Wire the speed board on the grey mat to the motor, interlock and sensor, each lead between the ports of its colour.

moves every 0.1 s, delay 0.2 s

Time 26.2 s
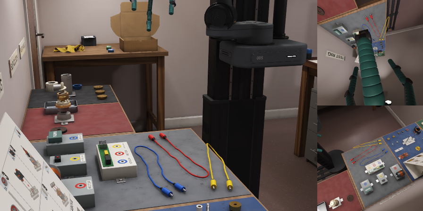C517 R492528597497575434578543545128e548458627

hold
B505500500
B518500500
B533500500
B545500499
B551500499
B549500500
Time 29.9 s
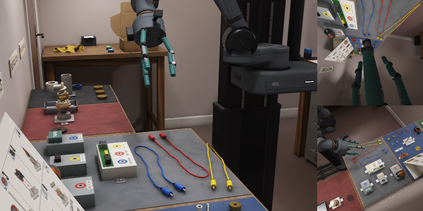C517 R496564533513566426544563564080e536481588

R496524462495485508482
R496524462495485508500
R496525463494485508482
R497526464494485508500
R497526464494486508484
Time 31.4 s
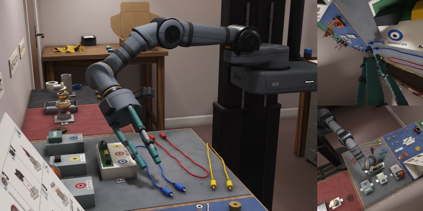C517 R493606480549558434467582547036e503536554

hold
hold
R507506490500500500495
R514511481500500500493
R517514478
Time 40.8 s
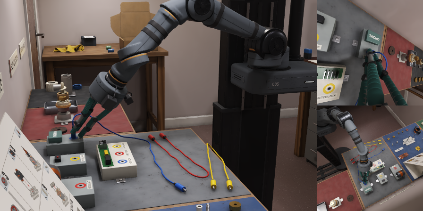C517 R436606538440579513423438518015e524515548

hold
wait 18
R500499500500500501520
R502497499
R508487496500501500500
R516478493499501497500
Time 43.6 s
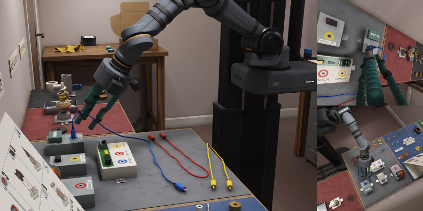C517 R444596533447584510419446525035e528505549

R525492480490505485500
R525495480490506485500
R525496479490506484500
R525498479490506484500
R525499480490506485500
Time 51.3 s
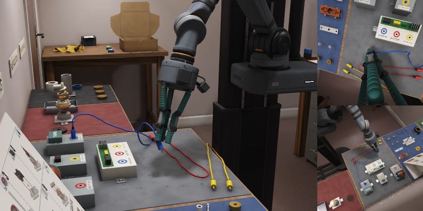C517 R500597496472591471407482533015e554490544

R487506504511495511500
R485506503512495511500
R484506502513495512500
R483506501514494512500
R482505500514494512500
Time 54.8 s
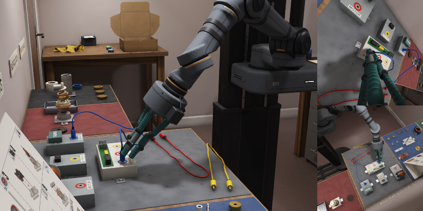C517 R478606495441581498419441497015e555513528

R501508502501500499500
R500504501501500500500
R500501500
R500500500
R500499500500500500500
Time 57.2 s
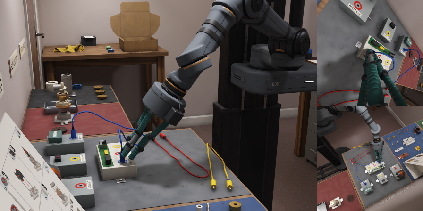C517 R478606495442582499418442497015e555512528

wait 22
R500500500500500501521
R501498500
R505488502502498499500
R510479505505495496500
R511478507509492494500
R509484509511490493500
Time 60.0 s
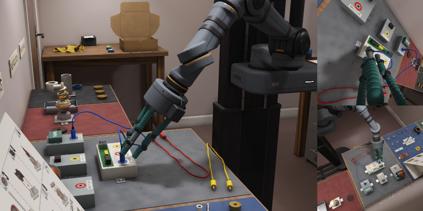C517 R479603495443582499418443494035e556511529

R508488510512488492500
R508488512513488491500
R509489513513488491500
R508491514512488492500
R508493515512489492500
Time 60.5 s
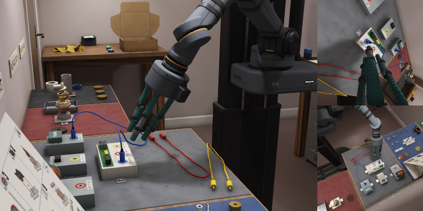C517 R485593502455589508416461463036e554500532

R508494516512489492500
R507495516512488492500
R507497516513488492500
R507498516513488492500
R506499516512489492500
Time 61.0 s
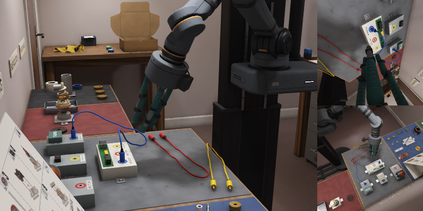C517 R489590509464592518422481440036e552498534

R506499517512489492500
R506500517512488492500
R506501516513488492500
R506503516512489492500
R505503516512489492500
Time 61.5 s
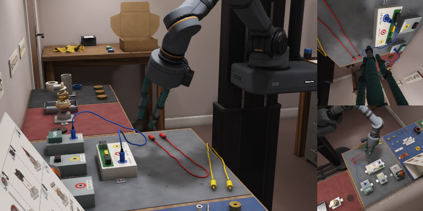C517 R493590519473590534439511421036e548499533

R505504516513488492500
R504505516512488493500
R504505516512488493500
R505506515512488492500
R504507514512488492500
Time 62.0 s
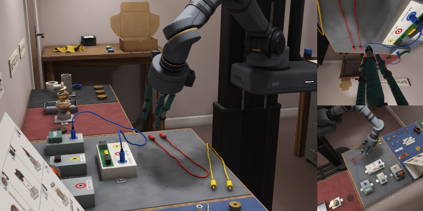C517 R495592527476585547459535416036e546501532

R504508514513489492500
R503508514513489493500
R503509514512488493500
R503510514512488492500
R502511513512489492500
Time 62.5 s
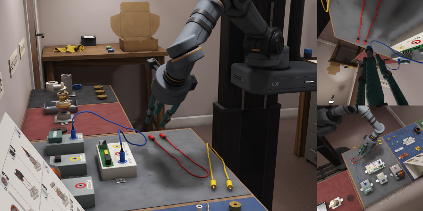C517 R497597536475574562488561422036e545507527

R502512512512488492500
R502514510511488493500
R501515509511489493500
R500517509511490493500
R499519507509491494500
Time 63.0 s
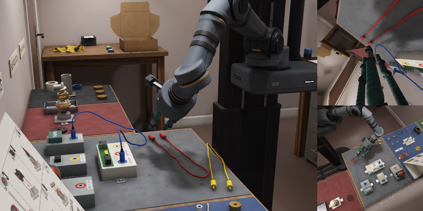C517 R498603542470564571512576436036e544513523

R500512504505494497500
hold
R501500500
hold
R499501501500500499492
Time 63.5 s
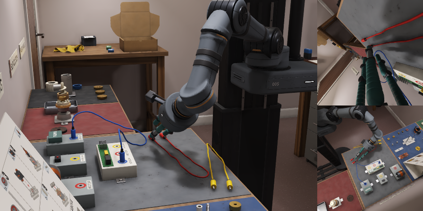C517 R498609544466558574523581447036e543521519

R495506509
R492512518500500500490
R491513520
R493512516
R496510511
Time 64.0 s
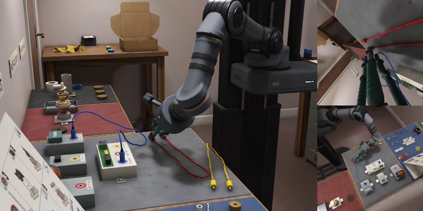C517 R495613551467558574524581447026e539522521

R497508507500500499474
R498506503
R498504500
R499502499
hold
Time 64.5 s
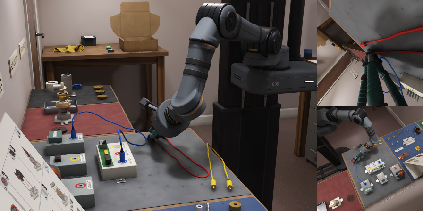C517 R493617554467558574524581447017e537524522

hold
hold
hold
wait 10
R498492498498500501500
R497481495496501501500
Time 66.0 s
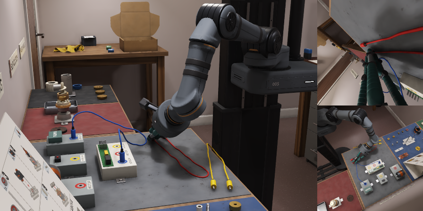C517 R493617554467558575524581447016e536525522

R496473490492504500500
R493469485488506500500
R489471480485507500500
R488475477484508500500
R487479474484507501500
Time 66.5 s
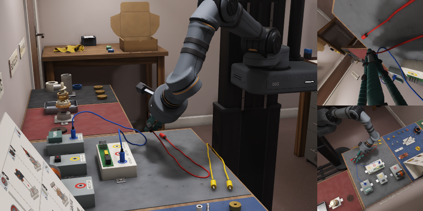C517 R491606550470567568521574436016e538513528

R486482472484507501500
R486484471484507501500
R485486470484507501500
R485488469484507501500
R485490468483507500500
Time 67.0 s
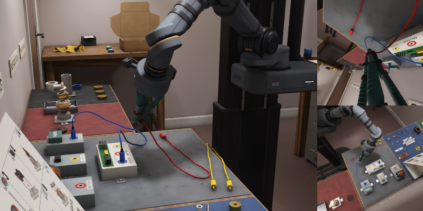C517 R484595535478585548510551415016e537504536

R485492467483507500500
R485493467483507501500
R485495467483507501500
R485496467483508501500
R484497467483508501500
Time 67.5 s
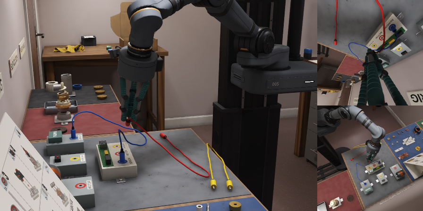C517 R476589518482596523497523403015e532505539

R484499467483507501500
R485500466483507501500
R485501466483507501500
R484503466482507501500
R484504466482508501500
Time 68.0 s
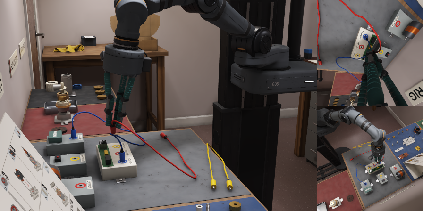C517 R468587499483598495483492402015e526510540

R484506466483508501500
R486508465483507501500
R486511466483507501500
R486515467483507501500e497517496
R487520470484507501500e499520495
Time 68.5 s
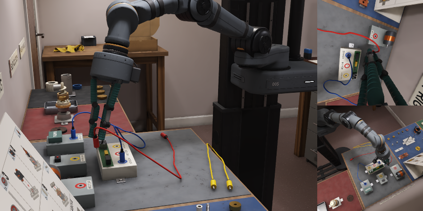C517 R460589480479592467471462412015e522516540

R489524474486507501500
R493524483491505501500
R496521492496502501500
R499512498
R500505500
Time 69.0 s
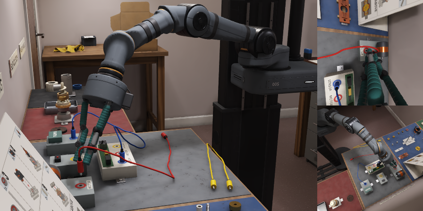C517 R454599466473581447462441429015e520526538

hold
R501501500
hold
hold
hold
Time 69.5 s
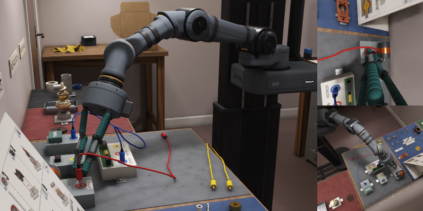C517 R454602465473580447462440430016e520528537

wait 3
R501502500501500499500
R501504500502500498500
R500506501
R501507501
R501508501501500499500
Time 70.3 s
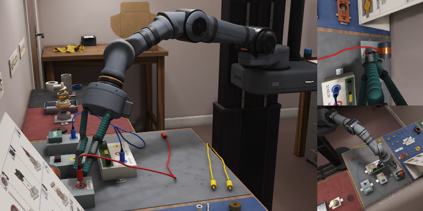C517 R454603465474581448461442429016e519529537

R502509500
R502511501
R502513501502500498500
R502514501
R503516501
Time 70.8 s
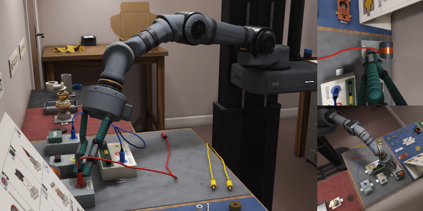C517 R454605465474581448461441429015e519531537

R503517501503500498500
R503516501
R502511501502500498500
R501503500500500500500
R500500500
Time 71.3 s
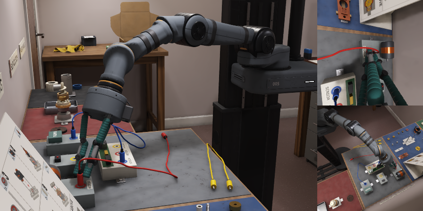C517 R454606465474582448461442428015e519532537

R500498500500500500500
hold
hold
hold
hold
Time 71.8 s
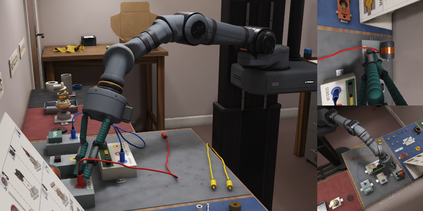C517 R454606465474581448461442429015e519531537

hold
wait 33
R500498500499500500520
R500496501
R504485508501499501500
R510476516503498502500
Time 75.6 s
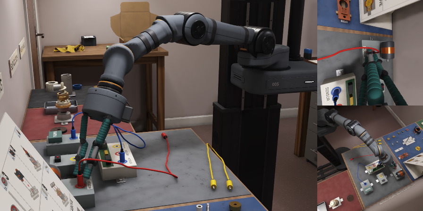C517 R454605465474581448461442429020e519530537

R514473521508496503500
R516477525513494505500
R517482527516493505500
R519487528518493505500
R519489529518493504500
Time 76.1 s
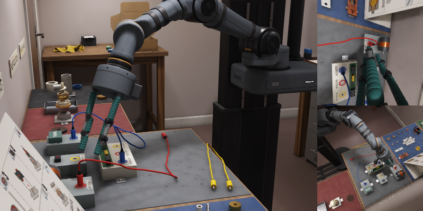C517 R461592476471587459472451417035e528513539

R520491530518493504500
R520494531518493503500
R521495531519493502500
R521497532519494502500
R522499532519494501500
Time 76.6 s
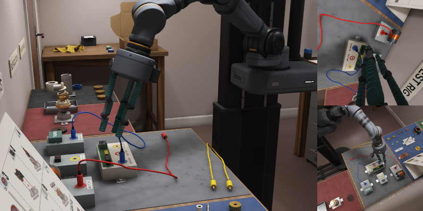C517 R470587491468593481486475404035e537503539

R522500533519494500500
R522501532520495500500
R521503532520496499500
R522505531520496498500
R521506532520496498500
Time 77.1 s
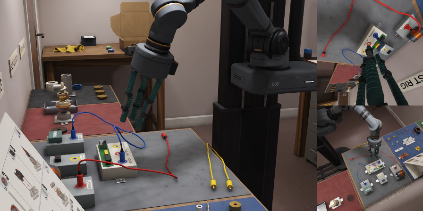C517 R482587508467594510497509400035e546498538

R521507531519497497500
R521508531519498497500
R520510531520498496500
R520512530520498496500
R519513529519499496500
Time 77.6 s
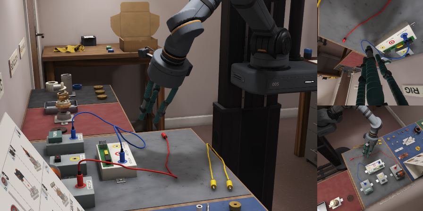C517 R494591527470585542504546411035e551499533

R518515528519500495500
R517517526519500494500
R514520524518500495500
R512523522517501495500
R509526519514501495500
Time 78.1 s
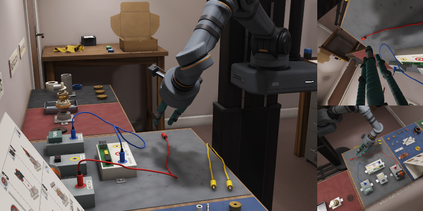C517 R503600541476568569511573432035e548511524

R505526514510501497500
R503516508505500498500
R501505503
R501500500500500500500
hold
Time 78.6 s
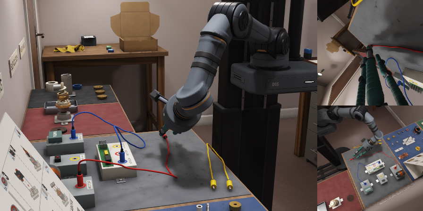C517 R506609548480557580514582445035e544523519

hold
hold
hold
R497506510499500500495
R495512519500499500493
R494513522
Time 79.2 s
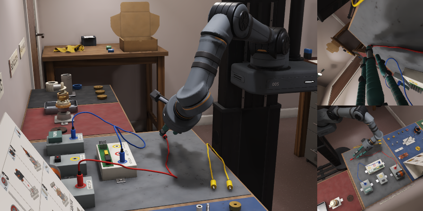C517 R506610548480557580514582445035e543524520

R495512517
R497510512
R498508508499500500472
R499506504
R500504501500500500500
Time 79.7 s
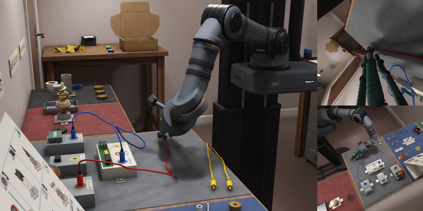C517 R503616557479557580514582445028e540525522

hold
hold
hold
hold
hold
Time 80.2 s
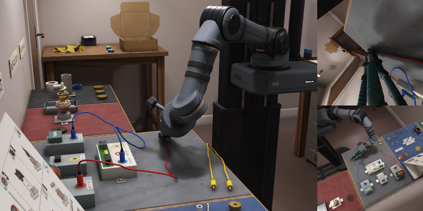C517 R503617558479557580514582445016e539526522

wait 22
R500493499498504502500
R499484498497508503500
R498481498495511505500
R498483497494514507500
R498484495494515507500
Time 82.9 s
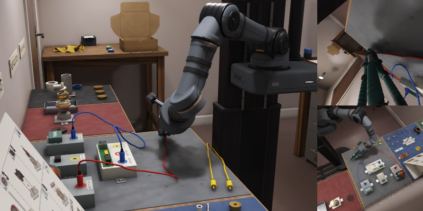C517 R503614557482558579509581442016e539523523

R498485494494515507500
R497486493493515508500e498492509
R496487491492515508500
R496488490492514508500
R495489489492514508500
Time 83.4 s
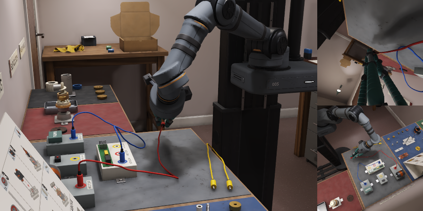C517 R501605555495567574481572434016e537517529

R495490489492514508500
R494491488491514509500
R494492487491513509500
R494493486491512509500
R494495486491512510500
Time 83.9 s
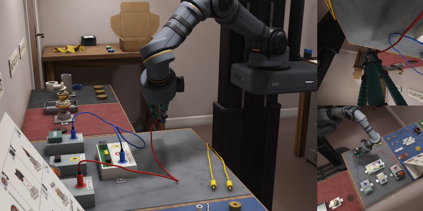C517 R499599548503578562452556432016e536511534

R493496486490512510500
R493497485490512510500
R493497485490511510500
R493498485490511511500
R493499485490511511500
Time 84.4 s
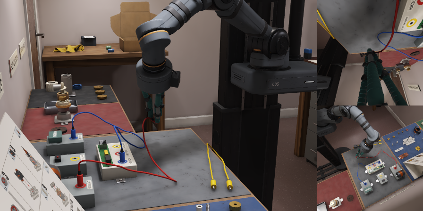C517 R495596541500588547428533438016e538507537

R493501485490510511500
R493502485489510511500
R492502485489509512500
R492503485489509512500
R492503485489509512500
